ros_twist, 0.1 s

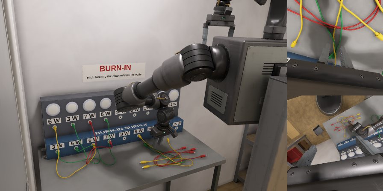R 314 47 634, 0 0 -100, 0 100 0, 110. L 448 245 56, 24 10 -97, -39 92 0, 28. Base. Camera -603 600 712, 92 -23 -32, -23 -97 5

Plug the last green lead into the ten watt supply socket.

right_twist: {linear: {x: 0.000, y: 0.000, z: 0.000}, angular: {x: 0.00, y: 0.00, z: 0.00}}
right_gripper: {position: 0.110}
left_twist: {linear: {x: -0.007, y: 0.000, z: -0.008}, angular: {x: -0.02, y: 0.05, z: 0.03}}
left_gripper: {position: 0.028}
cmd_vel: {linear: {x: 0.000, y: 0.000}, angular: {z: 0.00}}
